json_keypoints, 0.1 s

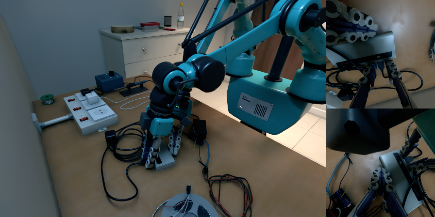R 710 33 22, 43 37 -83, 65 -76 0, 0. L 798 16 24, 23 -6 -97, 25 97 0, 25. Camera 989 329 429, -52 -67 -53, -79 61 1
{"right": {"points": [658.4, -10.9, 121.5, 703.1, 40.7, 22.2, 716.1, 25.5, 22.2]}, "left": {"points": [770.0, 22.8, 140.7, 803.8, 37.8, 24.3, 792.5, -5.9, 24.2]}}

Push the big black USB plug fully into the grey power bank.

{"right": {"points": [659.5, -11.4, 120.5, 704.2, 39.9, 21.1, 717.2, 24.7, 21.1]}, "left": {"points": [775.5, 20.6, 140.9, 806.0, 24.5, 24.4, 800.9, 4.9, 24.2]}}
